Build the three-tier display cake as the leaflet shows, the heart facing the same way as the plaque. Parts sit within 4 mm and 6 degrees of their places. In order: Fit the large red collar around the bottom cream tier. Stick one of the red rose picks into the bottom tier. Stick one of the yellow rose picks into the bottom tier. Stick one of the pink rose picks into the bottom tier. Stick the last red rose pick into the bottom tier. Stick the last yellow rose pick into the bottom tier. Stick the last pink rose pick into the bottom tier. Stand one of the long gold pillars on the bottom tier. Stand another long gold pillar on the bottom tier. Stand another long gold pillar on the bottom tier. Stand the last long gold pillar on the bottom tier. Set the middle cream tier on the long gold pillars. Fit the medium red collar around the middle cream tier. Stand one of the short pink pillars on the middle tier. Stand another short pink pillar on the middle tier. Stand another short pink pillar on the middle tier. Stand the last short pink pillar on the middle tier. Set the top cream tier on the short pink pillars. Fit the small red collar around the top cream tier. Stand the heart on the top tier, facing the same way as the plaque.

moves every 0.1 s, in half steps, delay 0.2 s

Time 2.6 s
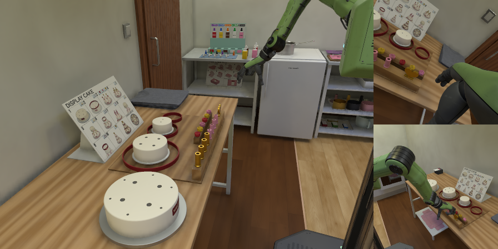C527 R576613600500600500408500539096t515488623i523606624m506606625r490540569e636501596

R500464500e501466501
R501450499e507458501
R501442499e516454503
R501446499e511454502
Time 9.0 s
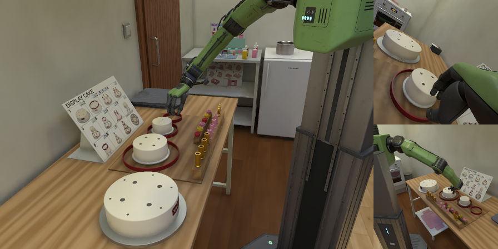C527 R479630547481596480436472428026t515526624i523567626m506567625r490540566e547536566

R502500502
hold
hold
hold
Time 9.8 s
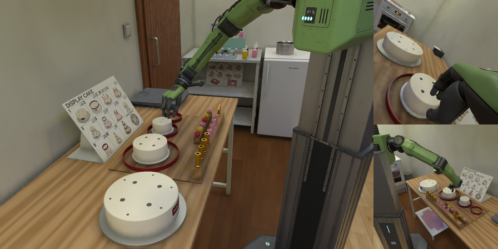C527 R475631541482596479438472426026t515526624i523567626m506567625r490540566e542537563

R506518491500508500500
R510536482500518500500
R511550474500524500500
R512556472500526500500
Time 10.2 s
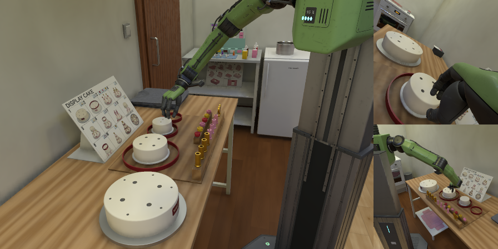C527 R476632541482596479437472428026t515526624i523567626m506567625r490540566e543538563

R514560472500526500500
R511560474500524500500
R510562478500524500500
R510562480500522500500
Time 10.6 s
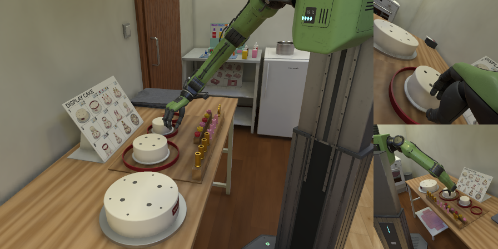C527 R478643536478596483424472441026t515526624i523567626m506567625r490540566e550548559

R510558482500518500500
R509554483500516500500
R507544487500512500500
R504532491500508500500
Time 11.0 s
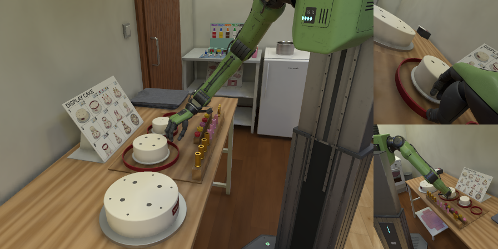C527 R480657531476596486416472454026t515526624i523567626m506567625r490540566e556561550

R501518494
R502506498
Rt500499501
Rt501498501
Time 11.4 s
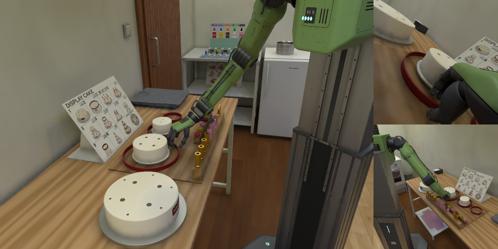C527 R481663529475596488413472459025t515527624i523567626m506567625r490540566e556567544

Rt501501501i500495500m500497500
Rt501503501i500494500m500496501
Ri500494500
R498502500500500500500t500504500i500494500m500495500
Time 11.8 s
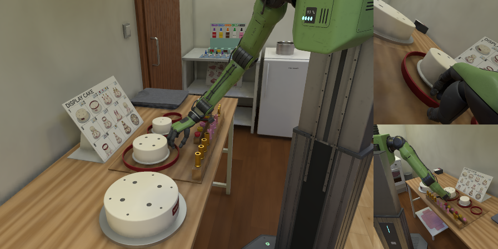C527 R482663529475596488413472459023t514529624i524566626m506567625r490540566e556567544

Rt500504500i500494500m500494500
Rt500504500i500494500m500494500
Rt500504500i500494500m500495500
R498500500t500504500i500494499m500494499
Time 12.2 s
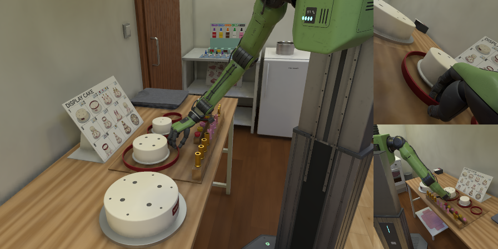C527 R482664529475596488413472459011t515533624i524558626m506561626r490540566e557567544

Rt500504500i500495499m500494499
Rt500500499i500498500m500497500
Rt502515494i498492497m500495497r500500498
Rt504529486i496484493m499489493r500500497
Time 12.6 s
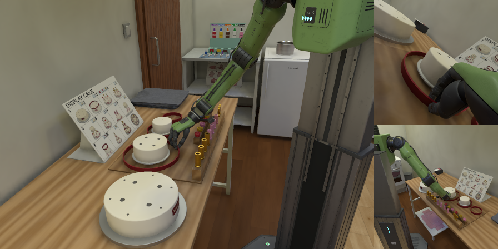C527 R481664529475596488413472459001t515537625i524553626m506553625r490540566e556567544

Rt505539478i494479489m499484489
Rt505537479r500500497
Ri492482491m499483489r500500497
Rt507536480i494481490
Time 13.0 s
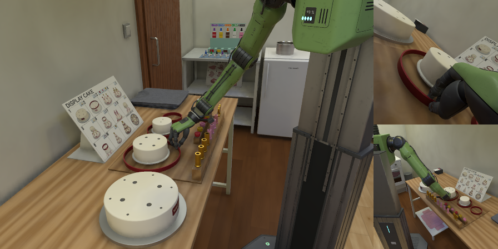C527 R481664529475596488413472459000t515539623i527550625m505552624r490540564e556567544

Rm499482489r500500497
R500496502
R496470509500492500500r500501497
R491440517500484502500
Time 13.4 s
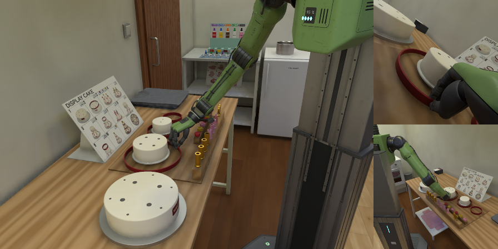C527 R481664529475596488413472459000t514540623i523551625m506553624r490540560e556567544

R487416526500474502500
R481404525500468500500t507535480m498482488r500501498
R474406497500466500500
R473418460500470500500
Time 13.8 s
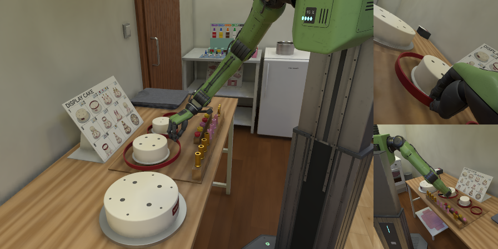C527 R480653533476596485418472450000t514541623i523551625m506553625r490541558e555557553

R482446423498480502500
R495468399
R507484389497502504500
R514490389497506504500
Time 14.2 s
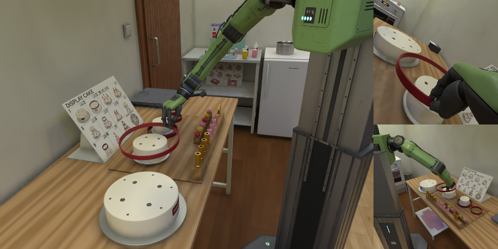C527 R475636526480596481430472434000t514541623i523551625m506553625r490542556e546542561

R518492389497512506500
R520492390497514504500
R520492390495516503500
R520492388495516503500
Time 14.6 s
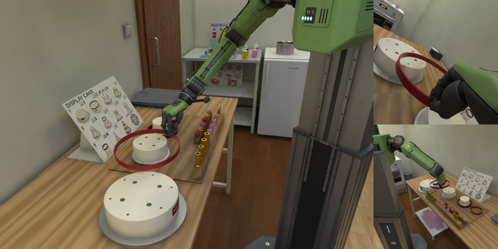C527 R477634502477595480428469437000t514541623i523551625m506553625r490542556e551548559

R516492389497516504500
R514492387498512502500
R510492388498508502500
R505496389500504502500
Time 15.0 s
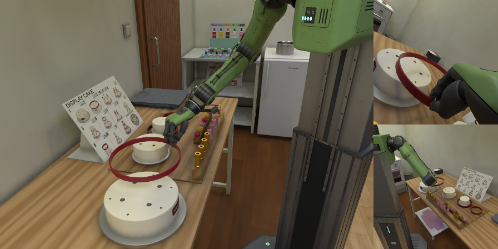C527 R481632479472594482422466447000t514541623i523551625m506553625r490542556e562565547

R504510399500502500500
R505526413
R505538444498498500500
R505542473
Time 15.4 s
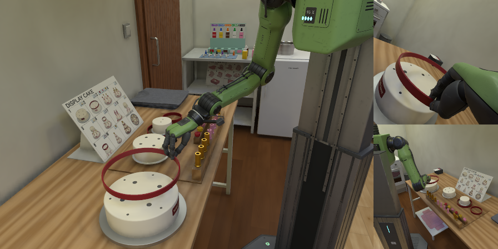C527 R482632455470594483420466451000t514541623i523551625m506553625r490542556e569580524

R504528493
R502508500500500500500
hold
R502500500
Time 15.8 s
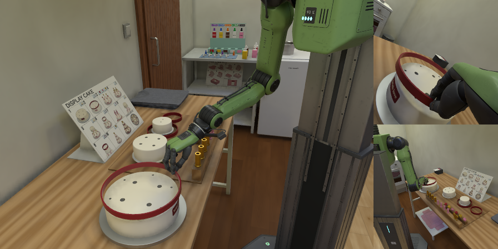C527 R483640447471594482420466450000t514541623i523551625m506553625r490542556e571584513

R498500500
R492494498503504494500
R486490497504506491500t507534481i495479489m498481487r500501500
R486496497504506491500
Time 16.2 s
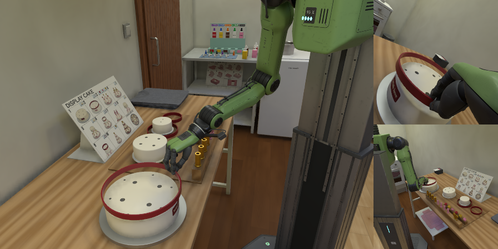C527 R483640447471594482420466450000t515541623i523551625m506553625r490542556e571584513

R490508500504504493500
R499512504
R507512505500500500500
R511514508497498504500
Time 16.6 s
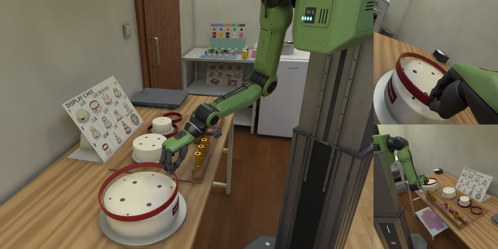C527 R480639447477596486416473452000t515540623i523551625m506553624r490543556e568585511

R508516510497498506500
R504518509495498507500
R501520506494496509500
R501518504494498509500
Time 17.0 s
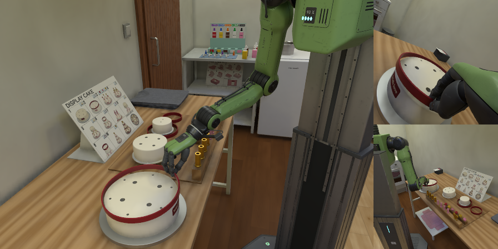C527 R482643449476596485417471452000t515540623i523551625m506553624r490543556e569584512

R501514504495498505500
R502508502
R502504500500500502500
R502500500
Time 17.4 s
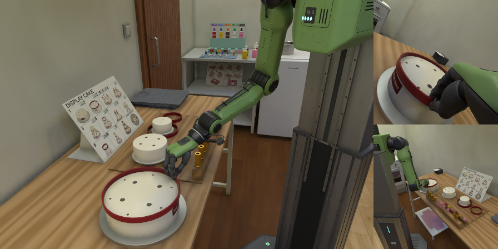C527 R482646450471594481420465452000t515540623i523551625m506553624r490543556e570584513

hold
R500498502500500500500t505527487i496484492m498485491
Rt502509497i499494498m499495497
Rt500499500i499501500m500501500
R502500500t499498500i499502500m500502500
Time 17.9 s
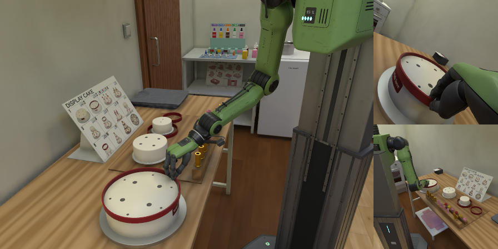C527 R482647450471594480420465452000t515540623i524551626m507553624r490543556e570584513

Rt500497500i500503500m500503500
Rt500496499i500503499m500503499
Rt500492501i500512500m500508500r500498504
Rt500494501i499512499m499508500r500499505
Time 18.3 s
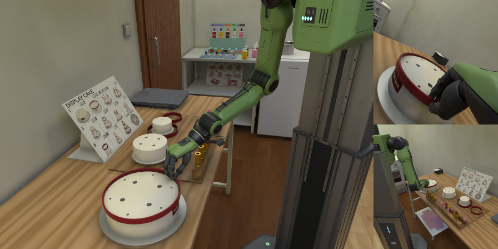C527 R482647450471594480420465452002t515538623i524555626m507556625r490543556e570584513

Ri500507499r500499505
Ri500500499m500501501r500499505
Ri500498500m500499500r500499505
Ri500498501r500499504
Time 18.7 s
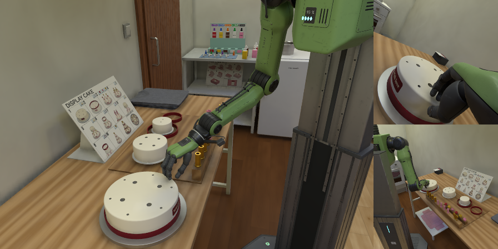C527 R482647450471594480420465452019t515531624i523566625m506565625r490542561e570584513

hold
hold
hold
R501472506t500491500i500509500m500509500
R504448521t500487500i500512499m500512500
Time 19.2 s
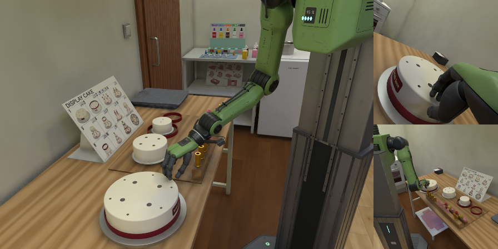C527 R482647450471594480420465452018t515530624i524563626m506564625r490540566e570584513

R512448553504500499500
R520462587507498497500i500505500
R525478611509496494500t500498500
R525490621514496491500
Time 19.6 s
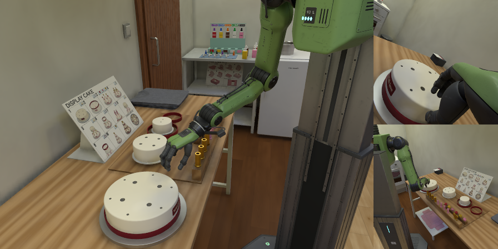C527 R483639455471594482420466451039t515520624i524574625m506574625r490540566e571581521

R514494625519500485500
R502492623522508482500
R487490618521526478500
R478492612519544477500
